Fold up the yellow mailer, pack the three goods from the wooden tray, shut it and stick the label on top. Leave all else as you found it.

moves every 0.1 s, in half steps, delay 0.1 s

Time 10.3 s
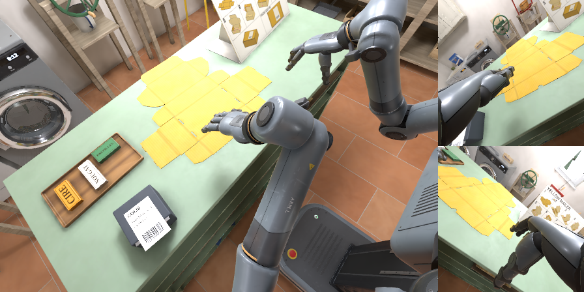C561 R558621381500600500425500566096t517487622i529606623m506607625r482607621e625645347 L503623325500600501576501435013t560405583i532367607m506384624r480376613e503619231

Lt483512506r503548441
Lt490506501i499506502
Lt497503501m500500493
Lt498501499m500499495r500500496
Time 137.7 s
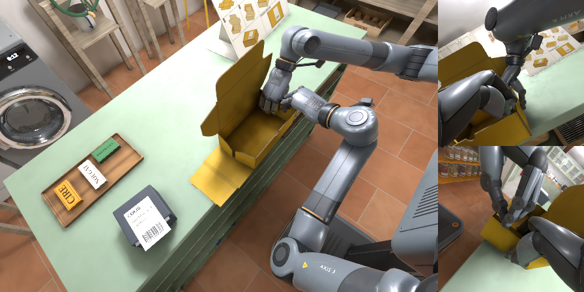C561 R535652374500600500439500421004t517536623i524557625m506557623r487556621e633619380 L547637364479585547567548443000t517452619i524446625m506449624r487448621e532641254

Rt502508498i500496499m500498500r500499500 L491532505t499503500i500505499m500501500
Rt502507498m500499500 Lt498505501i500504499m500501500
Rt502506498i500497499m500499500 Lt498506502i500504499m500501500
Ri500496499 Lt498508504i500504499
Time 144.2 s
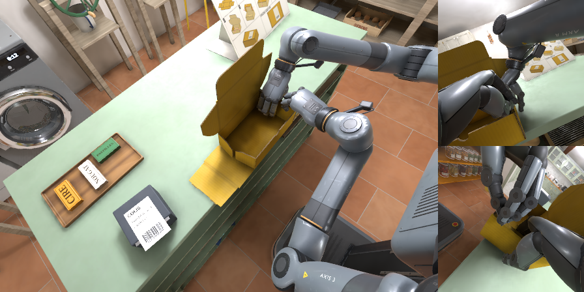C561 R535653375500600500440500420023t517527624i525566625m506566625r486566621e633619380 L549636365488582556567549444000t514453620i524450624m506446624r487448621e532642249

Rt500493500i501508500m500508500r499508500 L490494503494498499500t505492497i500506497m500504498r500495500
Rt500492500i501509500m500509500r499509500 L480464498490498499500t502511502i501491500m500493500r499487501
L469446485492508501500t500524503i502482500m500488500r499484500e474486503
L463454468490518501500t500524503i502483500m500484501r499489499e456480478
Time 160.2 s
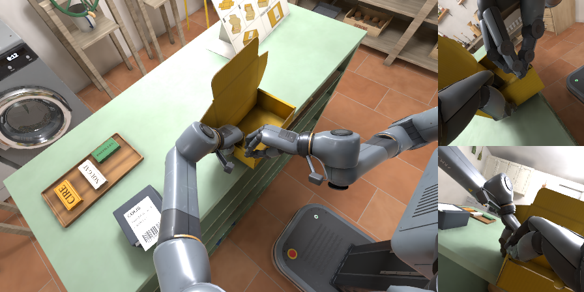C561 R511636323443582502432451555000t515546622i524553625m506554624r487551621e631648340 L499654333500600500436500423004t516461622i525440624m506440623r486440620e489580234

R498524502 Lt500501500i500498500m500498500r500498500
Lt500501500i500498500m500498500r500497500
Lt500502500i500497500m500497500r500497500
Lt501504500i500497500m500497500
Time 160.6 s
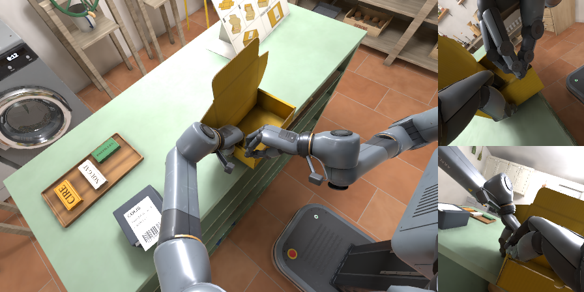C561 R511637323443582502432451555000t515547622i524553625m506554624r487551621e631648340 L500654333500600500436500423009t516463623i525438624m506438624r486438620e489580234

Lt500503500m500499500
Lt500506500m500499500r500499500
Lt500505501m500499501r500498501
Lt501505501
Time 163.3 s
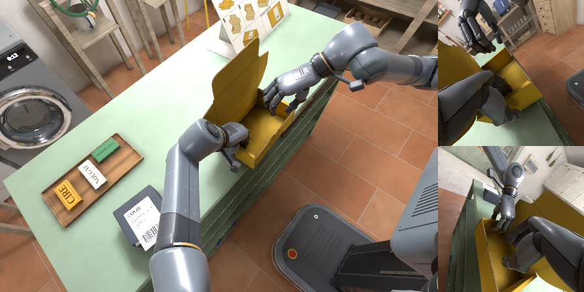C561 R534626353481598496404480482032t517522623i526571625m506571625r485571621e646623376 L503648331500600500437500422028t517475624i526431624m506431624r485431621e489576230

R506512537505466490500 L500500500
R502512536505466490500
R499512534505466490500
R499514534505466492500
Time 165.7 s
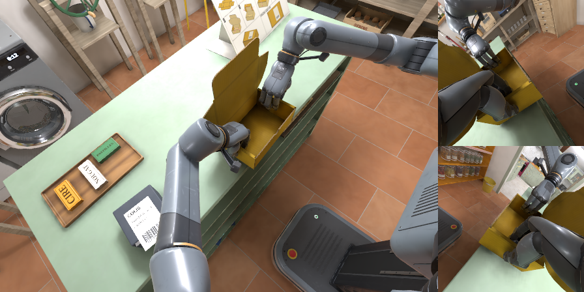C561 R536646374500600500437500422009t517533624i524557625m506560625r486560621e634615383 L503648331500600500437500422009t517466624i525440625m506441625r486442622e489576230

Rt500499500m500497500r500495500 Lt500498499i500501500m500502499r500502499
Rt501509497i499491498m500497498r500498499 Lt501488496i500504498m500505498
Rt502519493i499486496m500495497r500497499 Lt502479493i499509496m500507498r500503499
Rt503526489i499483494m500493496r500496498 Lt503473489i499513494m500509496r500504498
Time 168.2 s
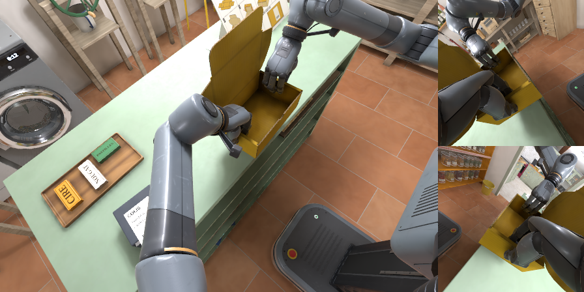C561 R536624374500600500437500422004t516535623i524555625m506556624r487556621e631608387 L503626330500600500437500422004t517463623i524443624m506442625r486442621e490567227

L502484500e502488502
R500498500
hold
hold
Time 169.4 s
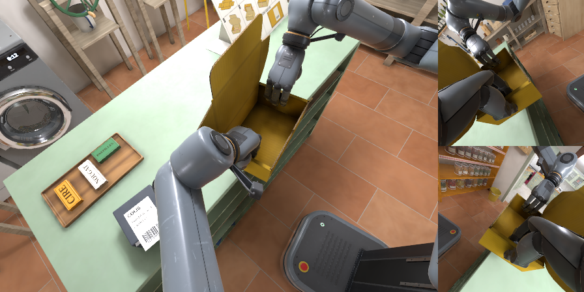C561 R535618351500600500449500414004t517535623i524555625m506556624r487556621e625606378 L508620303500600500449500414004t517463623i524443624m506442625r486442621e511563200

R497506512 B476499527
B492499509
R495504510 L495504512 B509500507
B525500517
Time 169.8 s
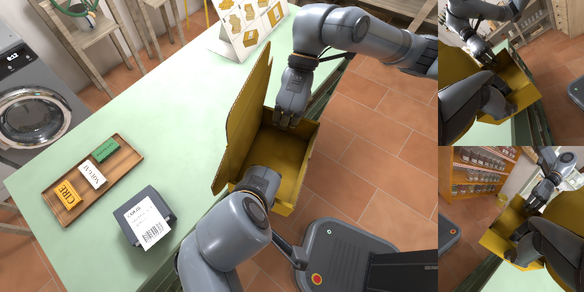C561 R536618335500600500457500410004t517535623i524555625m506556624r487556621e623605372 L515619286500600501457500410004t517463623i524443624m506442625r486442621e527563183

L492504501 B538501532
R490504497 B548501541
L492504495 B554502547
R496500498 B556502549
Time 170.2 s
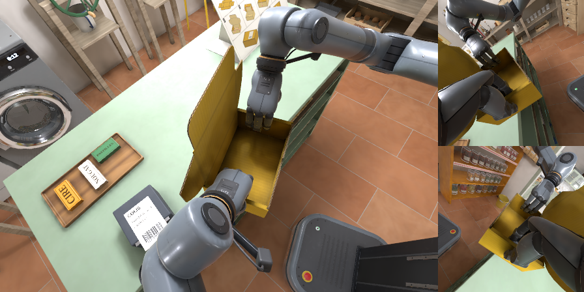C561 R516618334500600500465500406004t517535623i524555625m506556624r487556621e600606377 L498620283500600500465500407004t517463623i524443624m506442625r486442621e518563181

B554502547
B549502540
B539501532
L504496500t505476489i499514494 B526501520
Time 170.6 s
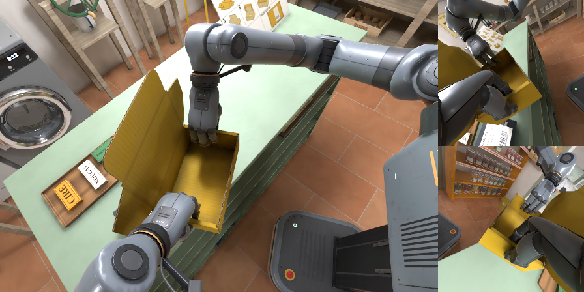C561 R482618326500600500478500402004t517535623i524555625m506556624r487556621e561605380 L472620272501600500478500402004t517463623i524443624m506442625r486442621e508563174

R508496501 B512500507
B505500494
L510494503 B508500479
R504500504 B517500463
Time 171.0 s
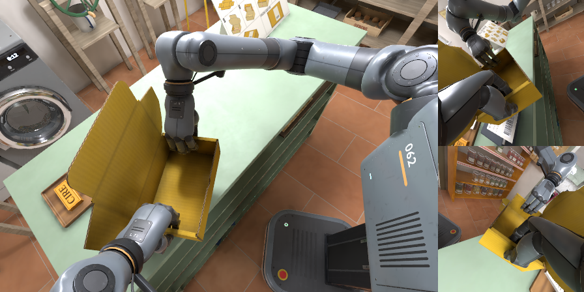C561 R473618323500600500482500402004t517535623i524555625m506556624r487556621e549605380 L465620269501600500481500402004t517463623i524443624m506442625r486442621e503563173

B525499451
R491506507 L489506507 B530498441
R497502506 B534498434
L506498503 B536498431
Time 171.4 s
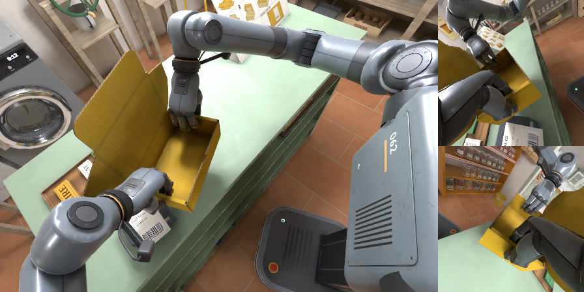C561 R473618343500600500468500405004t517535623i524555625m506556624r487556621e557605388 L457620291500600500468501405004t517463623i524443624m506442625r486442621e482563190

B537498430
B536498430
L498500502 B534498435
B530498443
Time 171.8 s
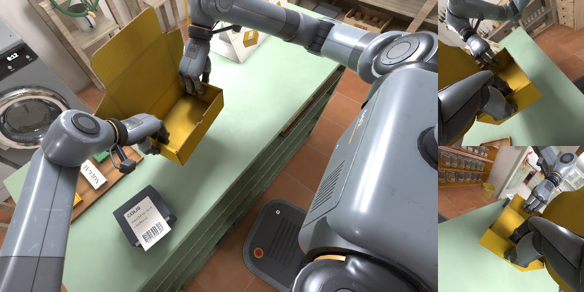C561 R478618372500600500448500414004t517535623i524555625m506556624r487556621e569605399 L451620325500600500448500414004t517463623i524443624m506442625r486442621e453563221

B524499454
L505496494 B517499467
B510499482
R499496492
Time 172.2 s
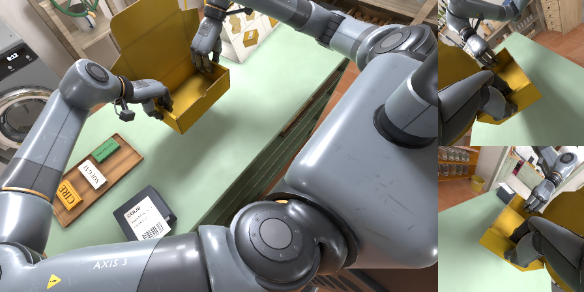C561 R485619392500600499436500423004t517535623i524555625m506556624r487556621e578605404 L451620349500600500436500423004t517463623i524443624m506442625r486442621e437563246

L499498494
hold
hold
hold
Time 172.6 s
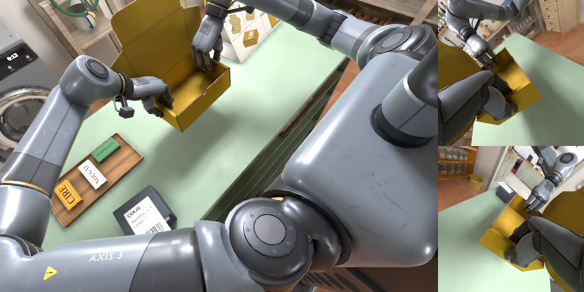C561 R485618392500600500436500423004t517535623i524555625m506556624r487556621e578605405 L451620349500600500435500424004t517463623i524443624m506442625r486442621e436563247

R526502464500502500500t504525490m500495498 L523500466500502500500 B500500500
R550502427500504500500 L547502428500504500500
R561506410500506500500 L555508415500504502500
R557518417 L550524425500504502500
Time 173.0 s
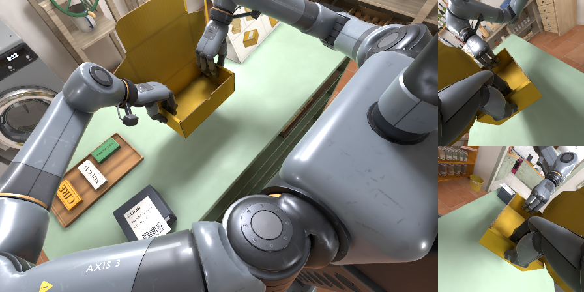C561 R489619385500600500435500424004t517535623i524555625m506556625r487556621e584607404 L456621343500600500434500425004t517463623i524443624m506442625r486442621e438562239

R533554451500502500500 L528558457
R510588485 L507590489
R500604500 L498602502
R500598500 L498596502
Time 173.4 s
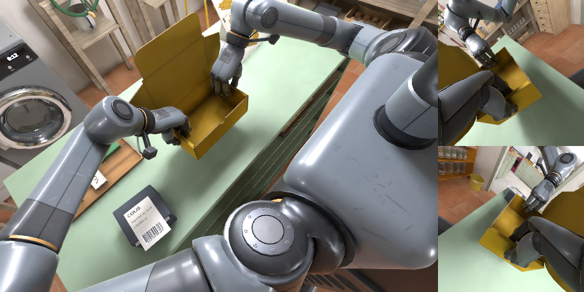C561 R497630373500600501433500426004t517535623i524555625m506556625r487556621e594613400 L463632332499600500433500426004t517463623i524443624m506443625r486442621e440564231

R502568496 L500566498
R502538496t503519493i499488495m500496498r500497499 L502534498t503481493i499510496m500507497r500502500
R502516500t501507498i500496498m500499499r500499500 L502512500t501494498i500503499m500503499r500501500
Rt500499500i500501500m500501500r500501500 L500504500t500501500i500499500m500499500r500499500
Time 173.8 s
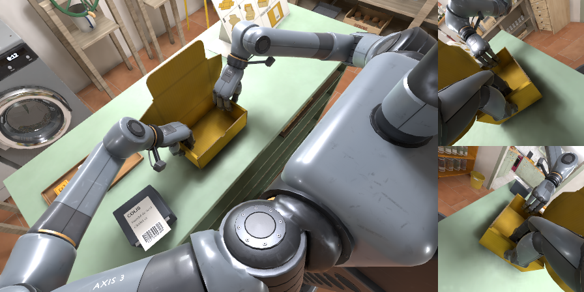C561 R497646373500600500433500426004t517535623i524555625m506556625r487556621e598617396 L462647332500600500433500426004t517463623i524443624m506442625r486442621e438571234

Rt500499500i500501500m500501500r500502500 Lt500501500
Rt500498500i500502500m500502500r500502500 Lt500501500i500498500m500498500r500498500
Rt500498500i500502500m500503500r500503500 Lt500501500i500498500m500497500r500497500
Rt500495500i501507500m500506500r499506500 Lt500505500i501494500m500493500r499494500
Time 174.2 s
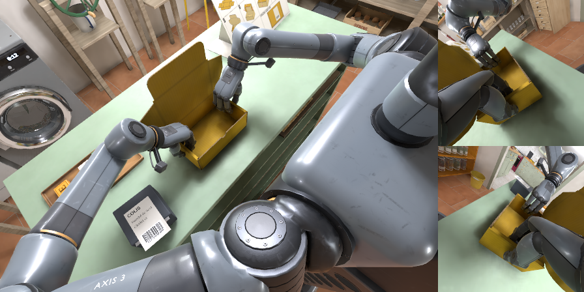C561 R497646373500600500433500426008t517533624i524557625m506558625r486558621e598618396 L462648332500600500433500426009t517466623i525441624m506441625r486440621e439571234

R500500500t500491500i501512500m500511500r499508500 Lt500511500i501490501m500491500r499491500
Rt500493500m500509500r499509500 Lt500509500i501492500
Rt500496500i501505500 Lt500505500
hold
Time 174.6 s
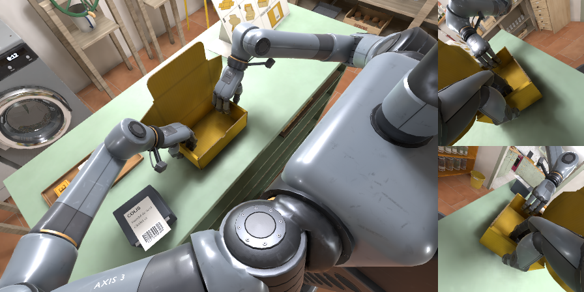C561 R497646373500600500433500426026t517525624i525568625m506568625r486566621e598618396 L462648332500600500433500426026t517474624i525432625m506432625r486432621e439571234

hold
hold
hold
R500456500498502500500 L502454498
R504416502498504500500t500498500i500502500m500502500r500503500 L499410492500502500500
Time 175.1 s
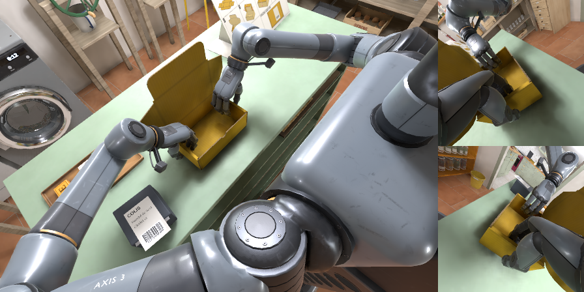C561 R497645373500600500433500426029t517524624i526569625m506569625r485569621e598618396 L462647332500600500433500426028t517476623i526431624m506431625r485431621e438571234

R520416516496512498500t500497500i500503500m500503500 L477416468
R539436530493522493500 L452448441
R550458539491528491500r500501500 L437472425500500498500
R554474546491530491500e562486486 L430486419
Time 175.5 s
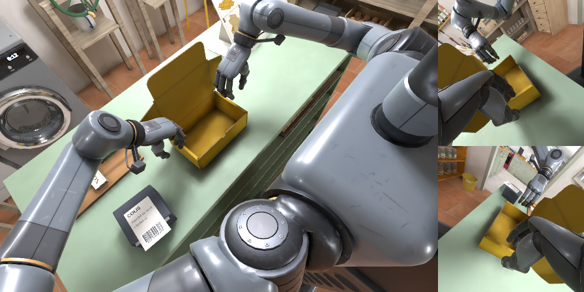C561 R503629378502600496424499435034t517522624i526572625m506572625r485572621e601612399 L455631323499600500432500426028t517476623i526431624m506431625r485430621e443563225

R556482548489532491500e562490480 L424494420
R552484543491530491500 L419496430t500503500i500497500m500497499r500498500
R531492527495518493500 L410504451t500508500i501491500m500492499r499492500
R509498509498506498500 L398512476496500498500t500513500i501487500m500487500r499489500
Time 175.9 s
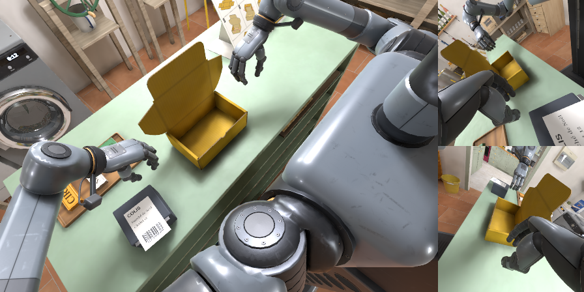C561 R515624387506599488412499453034t517521624i526572625m506572625r485572621e614609395 L438629307500600501432501426031t517477623i526430624m506430624r485429621e451560214

L392520499t500512500i501488500m500488500r499489500e463522549
L392522515496500498500r499492500
L395520522
L397520522496500500500
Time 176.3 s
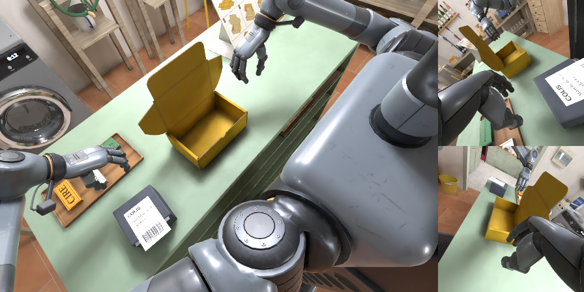C561 R515625387506599487411500454034t517521624i526572625m506572625r485572621e615609395 L415634307503600499432501426057t517490624i527417624m506416624r484417621e444564223

L395520522496498500500
R500500500 L399520522
L438514514
L481504506498500502500
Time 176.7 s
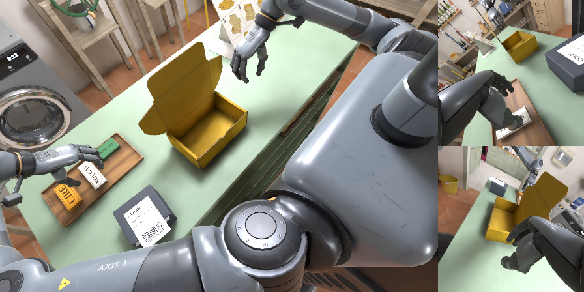C561 R515625387506599487411500454034t517521624i526572625m506572625r485572621e615609395 L393638312505600497433501426058t517490624i527416624m506416624r484416621e437573241

hold
hold
hold
hold
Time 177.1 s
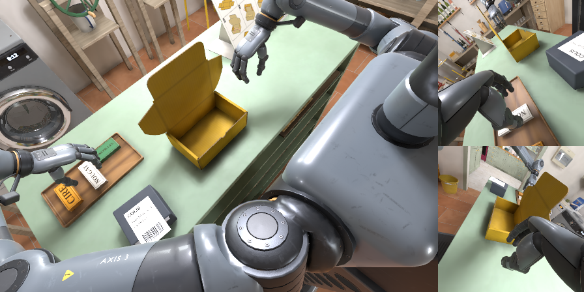C561 R516624387506599487411500454034t517521624i526572625m506572625r485572621e615609395 L393638312504600496433500426058t517490624i527416624m506416624r484416621e436574244

L498502502
R500500500
R500500500
hold
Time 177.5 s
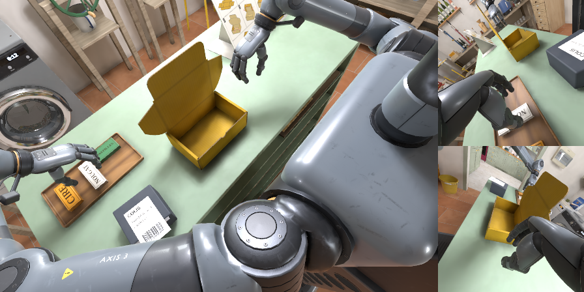C561 R515625387506599487411500454034t517521624i526572625m506572625r485572621e615609395 L392638312504600496433500426058t517490624i527416624m506416624r484416621e436575244

L500502502
hold
L498520502
L494554501500502500500
L492570503
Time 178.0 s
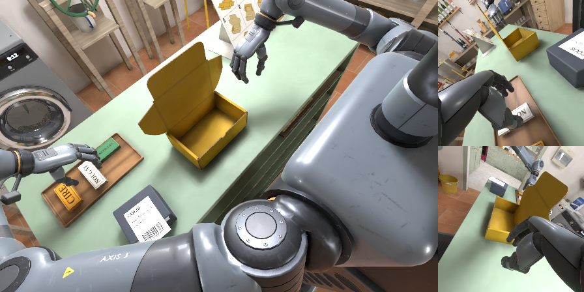C561 R515625387506599487411500454034t517521624i526572625m506572625r485572621e615609395 L392640312504600496433500426058t517490624i527416624m506416624r484416621e436575245

L494558501
L498540500
L502532500
L502524500
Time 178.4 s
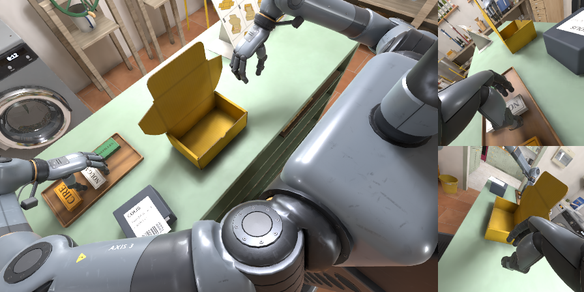C561 R515625387506599487411500454034t517521624i526572625m506572625r485572621e615609395 L391652313504600496432500427058t517490624i527416624m506416624r484416621e436582249

hold
hold
L500500500
hold
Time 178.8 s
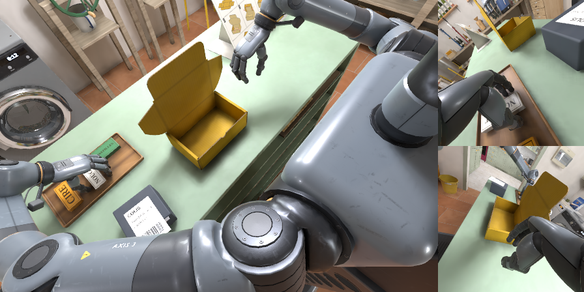C561 R515625387506599487411500454034t517521624i526572625m506572625r485572621e615609395 L391656313504600496432500427058t517490624i527416624m506416624r484416621e436584249

hold
hold
L502498500
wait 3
Lt500494500i499506500m500505500r500505500
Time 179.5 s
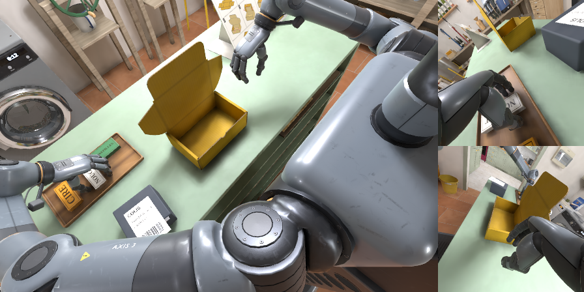C561 R515625387506599487411500454034t517521624i526572625m506572625r485572621e615609395 L391655313504600496432500427058t517490624i527416624m506416624r484416621e436584249

hold
Lm500505500r500505500
Lt500496500i500505500m500505500r500505500
Lt500496500i500504500m500505500r500505500
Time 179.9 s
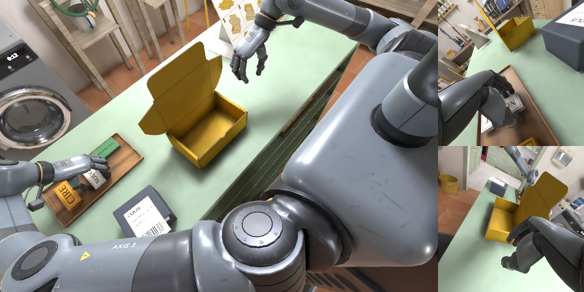C561 R515625387506599487411500454034t517521624i526572625m506572625r485572621e615609395 L391655313504600496432500427047t517485624i526422624m506421624r485421621e436584249

Li500504500m500505500r500505500
Lt500496500i500504500m500504500r500505500
Lt500496500i500504500m500504500r500506500
Lt500501500i500504500m500501500r501506500
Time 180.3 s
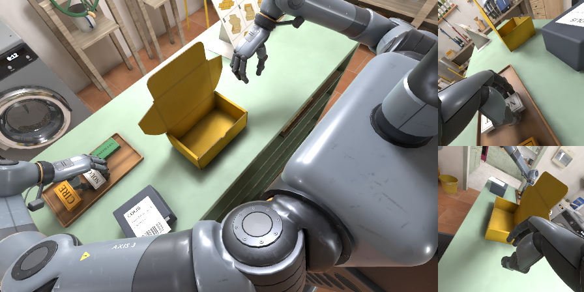C561 R515625387506599487411500454034t517521624i526572625m506572625r485572621e615609395 L391655313504600496432500427038t517481624i526427624m506427624r485427621e436584249

Lt501495499i500501500r500501499
L500500498t501485497i500505499m500502499r500502499
Lt502476495i499509498m500505499r500503499
Lt501477494i499512497m500506498r500503499
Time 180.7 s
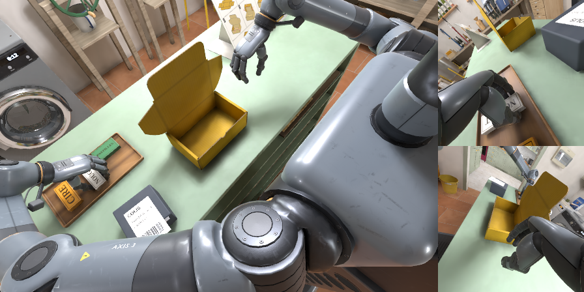C561 R515625387506599487411500454034t517521624i526572625m506572625r485572621e615609395 L391655312504600496432500427036t517480623i526428625m506427624r485428621e436584249

Lt501477494i499513497m500508498
Li499514497
hold
Lt502477494
L500488500
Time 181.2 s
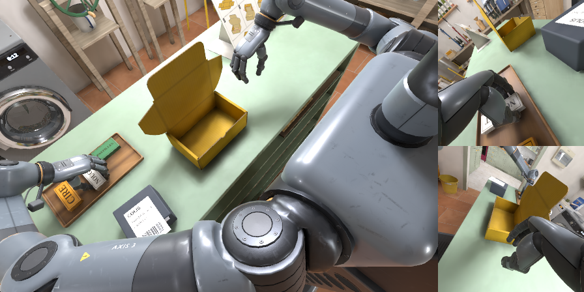C561 R515625387506599487411500454034t517521624i526572625m506572625r485572621e615609395 L391655312504600496432500427035t517479623i526428624m506428624r485428621e436584249

L500466500
L500444500
L502430500
L502422500
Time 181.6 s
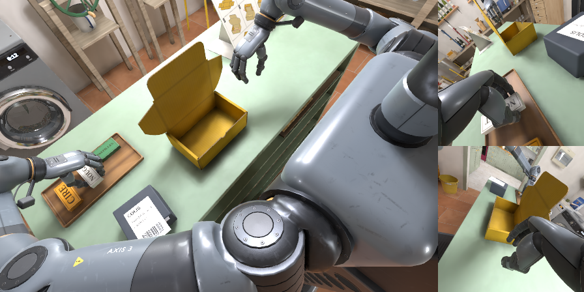C561 R515625387506599487411500454034t517521624i526572625m506572625r485572621e615609395 L391647312504600496432500427035t517479623i526428624m506428624r485428621e436580247

L500418500
L500434500
L500468500
hold
